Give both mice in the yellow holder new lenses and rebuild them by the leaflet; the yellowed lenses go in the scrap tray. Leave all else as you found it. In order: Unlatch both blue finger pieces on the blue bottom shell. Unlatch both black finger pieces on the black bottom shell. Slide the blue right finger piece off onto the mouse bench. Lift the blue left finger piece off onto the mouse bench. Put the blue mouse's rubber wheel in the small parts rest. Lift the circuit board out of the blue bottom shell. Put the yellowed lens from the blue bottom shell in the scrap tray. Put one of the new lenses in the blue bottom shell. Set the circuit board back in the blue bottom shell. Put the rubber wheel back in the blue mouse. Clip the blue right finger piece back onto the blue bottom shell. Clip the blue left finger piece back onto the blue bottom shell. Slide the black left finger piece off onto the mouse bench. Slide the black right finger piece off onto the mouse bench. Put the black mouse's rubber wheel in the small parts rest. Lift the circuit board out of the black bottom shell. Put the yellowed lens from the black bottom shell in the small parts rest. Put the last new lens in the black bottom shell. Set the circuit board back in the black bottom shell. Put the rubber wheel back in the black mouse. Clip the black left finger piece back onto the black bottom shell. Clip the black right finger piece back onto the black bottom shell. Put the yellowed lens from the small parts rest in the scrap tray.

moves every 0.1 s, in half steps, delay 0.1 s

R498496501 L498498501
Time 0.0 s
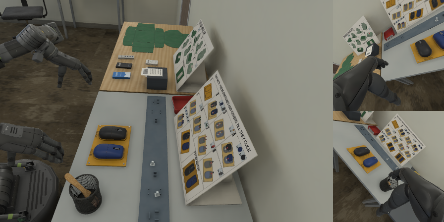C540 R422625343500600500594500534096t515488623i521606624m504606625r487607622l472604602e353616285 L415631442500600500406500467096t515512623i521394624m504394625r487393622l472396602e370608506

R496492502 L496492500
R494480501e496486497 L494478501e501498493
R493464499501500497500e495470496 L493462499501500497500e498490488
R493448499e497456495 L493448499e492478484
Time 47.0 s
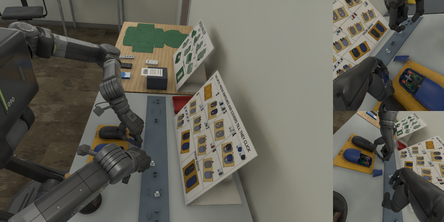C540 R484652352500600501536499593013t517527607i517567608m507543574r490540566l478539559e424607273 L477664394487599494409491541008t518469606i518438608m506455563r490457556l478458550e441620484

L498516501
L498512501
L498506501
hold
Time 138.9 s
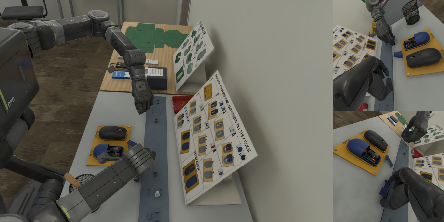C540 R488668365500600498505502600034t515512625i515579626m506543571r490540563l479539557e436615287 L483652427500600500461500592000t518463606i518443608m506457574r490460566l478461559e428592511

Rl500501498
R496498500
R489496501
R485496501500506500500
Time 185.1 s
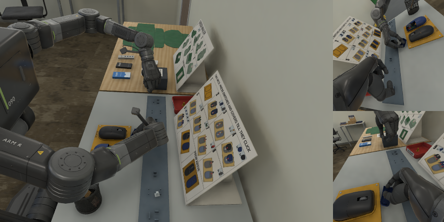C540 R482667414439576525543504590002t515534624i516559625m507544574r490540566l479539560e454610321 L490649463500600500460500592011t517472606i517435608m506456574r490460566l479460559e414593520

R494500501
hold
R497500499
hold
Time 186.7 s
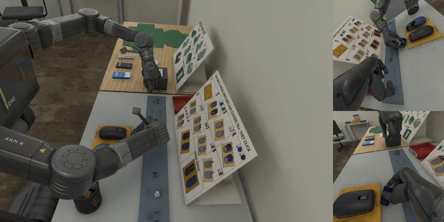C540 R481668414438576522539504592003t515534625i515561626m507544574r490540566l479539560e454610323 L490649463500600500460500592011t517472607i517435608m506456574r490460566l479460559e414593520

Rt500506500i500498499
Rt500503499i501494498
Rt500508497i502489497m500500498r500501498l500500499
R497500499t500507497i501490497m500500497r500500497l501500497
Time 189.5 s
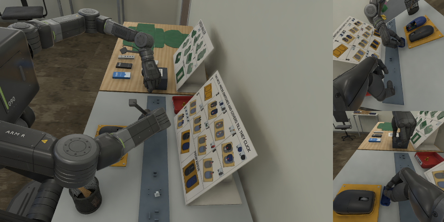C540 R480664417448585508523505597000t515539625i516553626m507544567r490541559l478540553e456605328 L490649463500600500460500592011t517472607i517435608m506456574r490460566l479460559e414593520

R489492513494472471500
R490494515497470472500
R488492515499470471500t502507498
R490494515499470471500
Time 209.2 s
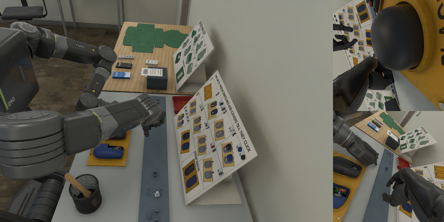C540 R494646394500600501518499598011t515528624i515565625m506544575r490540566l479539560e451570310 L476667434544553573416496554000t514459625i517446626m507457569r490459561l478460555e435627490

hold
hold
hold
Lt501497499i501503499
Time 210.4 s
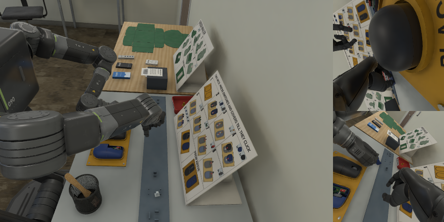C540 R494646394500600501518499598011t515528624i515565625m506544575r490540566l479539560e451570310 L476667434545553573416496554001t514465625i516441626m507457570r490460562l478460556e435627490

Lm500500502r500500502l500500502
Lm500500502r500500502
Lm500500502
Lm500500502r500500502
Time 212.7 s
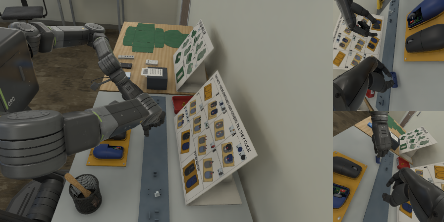C540 R494646394500600501518499598011t515528624i515565625m506544575r490540566l479539560e451570310 L478658438519595525432495573002t514466625i516441625m507457574r490460566l479461559e418608515

L507492510474510527500
L506494508475510529500
L506496508476510531500
L506496508476512531500
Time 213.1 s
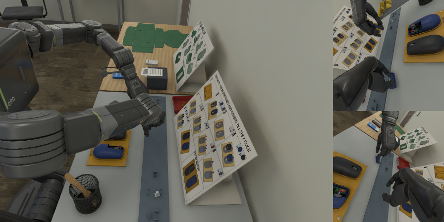C540 R494646394500600501518499598011t515528624i515565625m506544575r490540566l479539560e451570310 L479657440499600505440496580002t514466625i516441625m507457574r490460566l479461559e416606517

L506498508478512532500
L506498508481512533500
L506500508481512533500e527508479
L505502506479512534500
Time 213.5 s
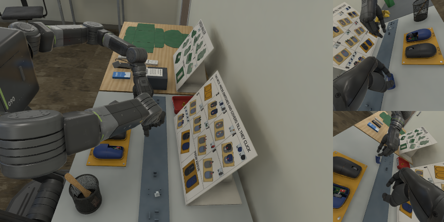C540 R494646394500600501518499598011t515528624i515565625m506544575r490540566l479539560e451570310 L480657441480598492446496584002t514466625i516441625m507457574r490460566l479461559e418607516

L507500505481512533500
L505502506481512533500
L505500504486510525500
L502500504490506519500
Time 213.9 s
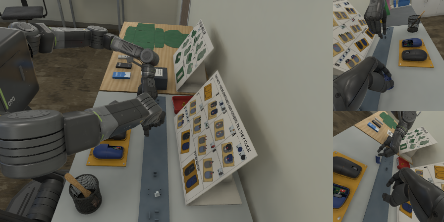C540 R495646394500600501518499598011t515528624i515565625m506544575r490540566l479539560e451570310 L481657443455587481455497589002t514466625i516441625m507457574r490460566l479461559e425611509

L500498500
hold
L497496499500500500500
hold
L499498498
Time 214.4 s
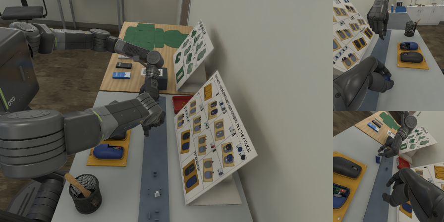C540 R494646394500600501518499598011t515528624i515565625m506544575r490540566l479539560e451569310 L481657443450584479457497590002t514466625i516441625m507457574r490460566l479461559e427611508

L499506498
L499518498498500501500
L499528498499500503500
L500528500499500503500
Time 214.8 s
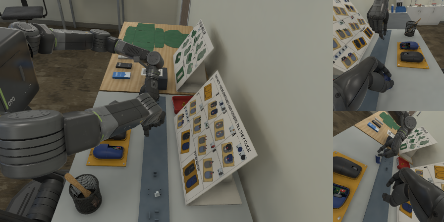C540 R494646394500600501518499598011t515528624i515565625m506544575r490540566l479539560e451570310 L481659443449583478457498590002t514466625i516441625m507457574r490460566l479461559e427613507

L500522500
L499518498
L498514496500500500500
L497510499
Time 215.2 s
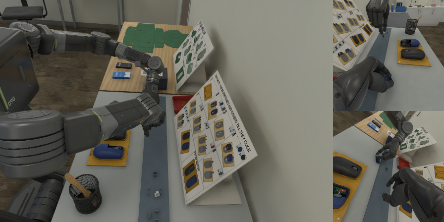C540 R495646394500600501518499598011t515528624i515565625m506544575r490540566l479539560e451570310 L481664443449583478457497590002t514466625i516441625m507457574r490460566l479461559e427615506

L497508499
L499506498
L499506498
L499506498
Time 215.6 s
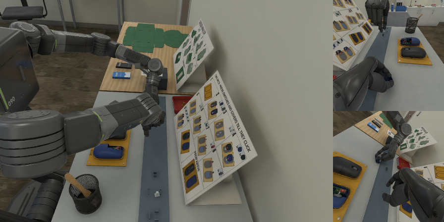C540 R494646394500600501518499598011t515528624i515565625m506544575r490540566l479539560e451570310 L481666443448583478457497590002t514466625i516441625m507457574r490460566l479461559e427616505

L497504499
hold
hold
hold
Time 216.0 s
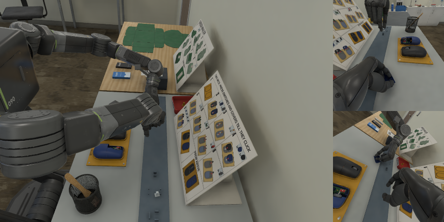C540 R494646394500600501518499598011t515528624i515565625m506544575r490540566l479539560e451570310 L481667443448583478457497590002t514466625i516441625m507457574r490460566l479461559e427616505

hold
L499498498
Lt501493499i500504500
hold
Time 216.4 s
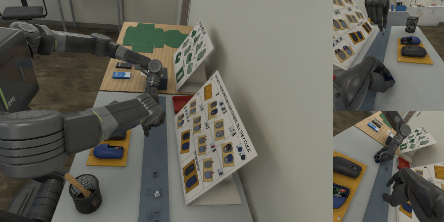C540 R494646394500600501518499598011t515528624i515565625m506544575r490540566l479539560e451570310 L481667443448583478457497590002t514466625i516441625m507457574r490460566l479461559e427616505

Lt500499499i500504500
Li501504500
Lt500497499i500503499r500500499
Lt500495499i500503499m500500497r500500497l500500498
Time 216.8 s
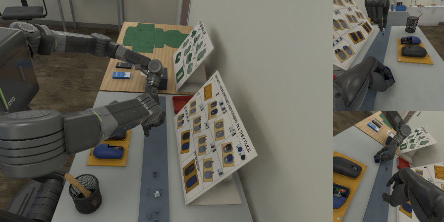C540 R494646394500600501518499598011t515528624i515565625m506544575r490540566l479539560e451570310 L481667443448583478457497590000t515463624i516446626m507457574r490460566l479461559e427616505

hold
Lm500500497r500500497l501500497
Li501504499m500500497r500499498l501499498
Lr500499498
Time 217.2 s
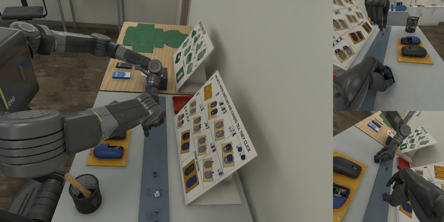C540 R494646394500600501518499598011t515528624i515565625m506544575r490540566l479539560e451570310 L481667443448583478457497590000t515460624i516445625m507457571r490460563l479461557e427616505

Lr500499498
hold
hold
L497500499
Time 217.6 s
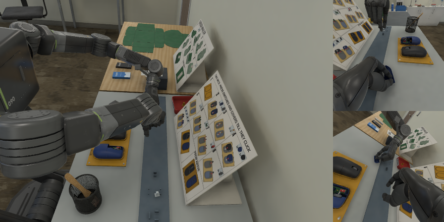C540 R494646394500600501518499598011t515528624i515565625m506544575r490540566l479539560e451570310 L481667443448583478457497590000t515461624i517446625m507457569r490459561l479460555e427616505

hold
L497502499
hold
hold
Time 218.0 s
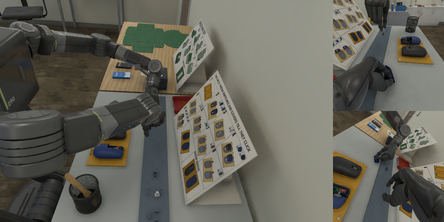C540 R494646394500600501518499598011t515528624i515565625m506544575r490540566l479539560e451570310 L481667443449583478457497590000t515460624i517445626m507457569r490459561l479460555e427616505

L497500499
L497494499
L497488499
L499482498
L499480498
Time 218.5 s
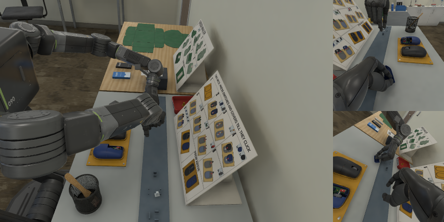C540 R495646394500600501518499598011t515528624i515565625m506544575r490540566l479539560e451570310 L481666443448583478457497590000t515461624i517446626m507457569r490459561l479460555e427616505

L499484498
Le503492501
hold
hold
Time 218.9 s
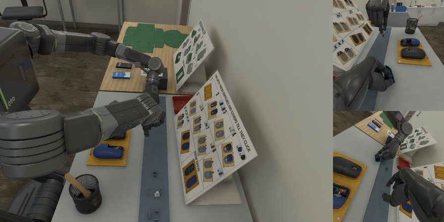C540 R494646394500600501518499598011t515528624i515565625m506544575r490540566l479539560e451570310 L481664443448583478457497590000t515461624i517446626m507457569r490459561l479460555e427615506

hold
L495496498503502492500
L492494497507504483500
L491492496509506479500
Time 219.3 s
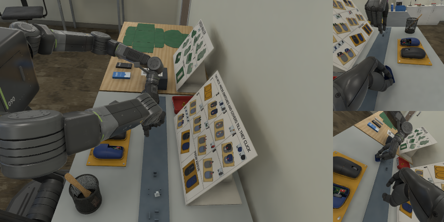C540 R495646394500600501518499598011t515528624i515565625m506544575r490540566l479539560e451570310 L481664443452586480458498591000t515461624i517446626m507457569r490459561l479460555e426614507

L490492498509506479500
L488494499508504480500
L487494500507504478500
L485494501507504478500
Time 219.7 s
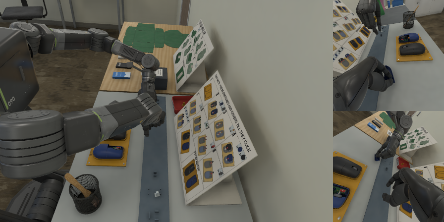C540 R494646394500600501518499598011t515528624i515565625m506544575r490540566l479539560e451570310 L480664444463592486461498592000t515461624i517446626m507457569r490459561l479460555e424612510

L483494502509504477500
L482494500509504479500
L480494501508506480500
L480494501507506478500
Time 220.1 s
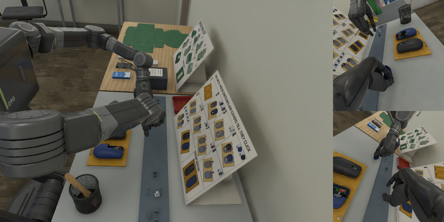C540 R494646394500600501518499598011t515528624i515565625m506544575r490540566l479539560e451570310 L477663444477597492463498593000t515460624i517446625m507457569r490459561l479460555e419611514

L480496504507504478500
L478496505507504478500
L477496503507504478500
L477496503507506478500
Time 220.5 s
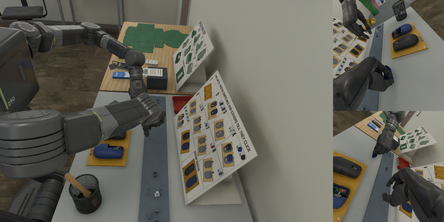C540 R494646394500600501518499598011t515528624i515565625m506544575r490540566l479539560e451570310 L474663446491600498466499594000t515460624i517446625m507457569r490459561l479460555e413609518

L477496503507504478500e472482519
L475496504507504478500t501496500l500500499
L477496503507504478500
L477498503507506478500
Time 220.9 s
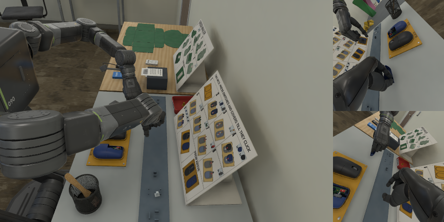C540 R494646394500600501518499598011t515528624i515565625m506544575r490540566l479539560e451570310 L470662447508600503469499595000t515460625i517446625m507457569r490459561l479459555e406605523

L476498506507504478500
L476498506507504478500
L476498506507504478500
L477500503504504478500
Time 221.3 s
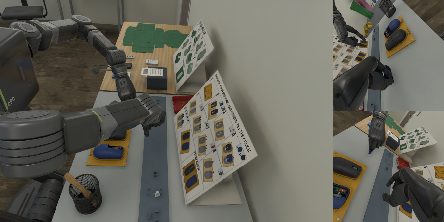C540 R494646394500600501518499598011t515528624i515565625m506544575r490540566l479539560e451570310 L466662448521598507472499596000t515460625i517446626m507457569r490459561l479459555e401604525

L478500505504504478500
L478500505506506477500
L478500505507506478500
L479500502505504479500
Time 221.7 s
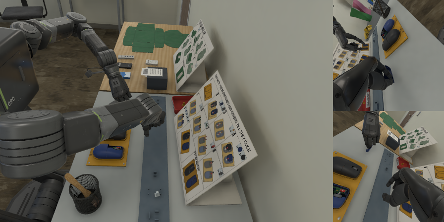C540 R494646394500600501518499598011t515528624i515565625m506544575r490540566l479539560e451570310 L463663450536593509475500597000t515460625i517446626m507457569r490459561l479459555e394602527

L480500501504504478500
L483500502504504478500
L482502505504504478500
L483502502504504478500
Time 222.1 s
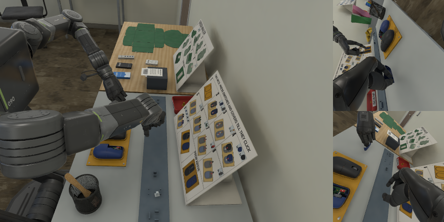C540 R494646394500600501518499598011t515528624i515565625m506544575r490540566l479539560e451570310 L460663451552585511478501598000t515460625i517446626m507457569r490459561l479459555e387600529

L485502501504504478500
L487502500506504477500t502496499i500502499
L489502501504504478500
L491502500504504478500
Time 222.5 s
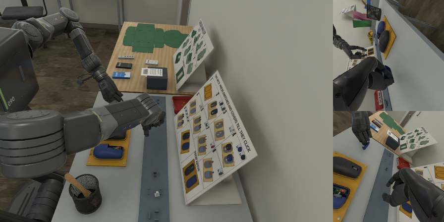C540 R494646394500600501518499598011t515528624i515565625m506544575r490540566l479539560e451570310 L458663451563577512480501598000t515460625i516445626m507457569r490459561l479459555e383599530

L493502499504504478500
L495502498504504478500
L496504497503504476500
L497504499503504476500
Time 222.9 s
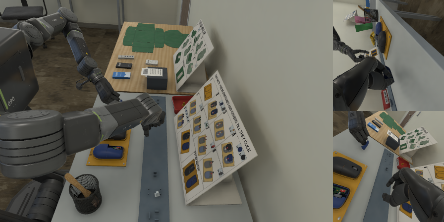C540 R494646394500600501518499598011t515528624i515565625m506544575r490540566l479539560e451570310 L457664451574567512483501599000t516459625i516445625m507457569r490459561l479459555e381599530

L496504497503504476500
L497502499504504478500t500497499i500504499
L496504497504504478500
L497504499503504476500
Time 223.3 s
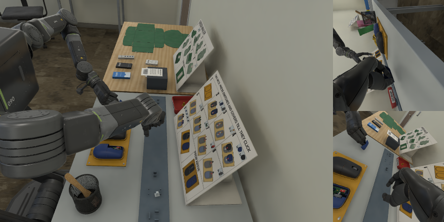C540 R494646394500600501518499598011t515528624i515565625m506544575r490540566l479539560e451570310 L457665451585552511486502599000t515459625i516445626m507457569r490459561l479459555e379601530

L497504499503504476500
L497504499503504476500
L496504497501504477500
L496506497501504477500
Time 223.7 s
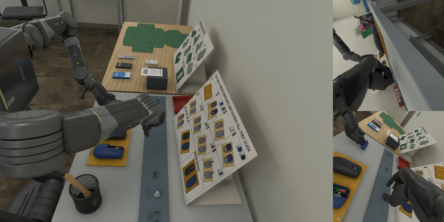C540 R494646394500600501518499598011t515528624i515565625m506544575r490540566l479539560e451570310 L457666452592538509489502599000t515460625i516445626m507457569r490459561l479459555e379604529

L497504499501504477500
L497506499503504476500
L499504498502504478500
L498502496502502486500
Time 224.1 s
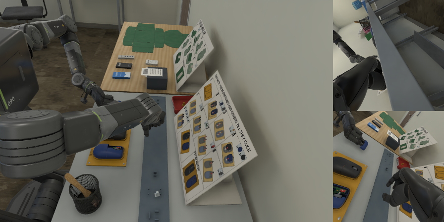C540 R494646394500600501518499598011t515528624i515565625m506544575r490540566l479539560e451570310 L457666452597523507492503600000t515460625i516445626m507457569r490459561l479459555e379608528

L499500498
hold
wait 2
L499502498
L499506498t500496499
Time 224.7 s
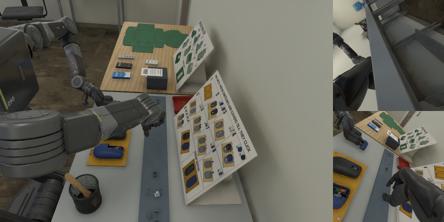C540 R494646394500600501518499598011t515528624i515565625m506544575r490540566l479539560e451570310 L457667451598521507492503600000t515460625i516445626m507457569r490459561l479459555e379609528

L499508498
L499506498
L499504498
hold
